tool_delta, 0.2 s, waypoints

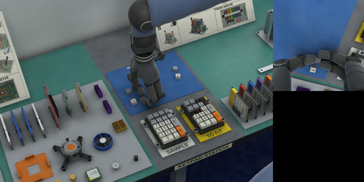R -9 1104 1044, 0 100 0, 62 0 -78, 7, tips 0 -18 158, 15 9 159, -15 15 160. Camera 1964, -2 72 70, 100 3 0

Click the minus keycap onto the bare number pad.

R500500500500500500493t500503500i500499500m500497500
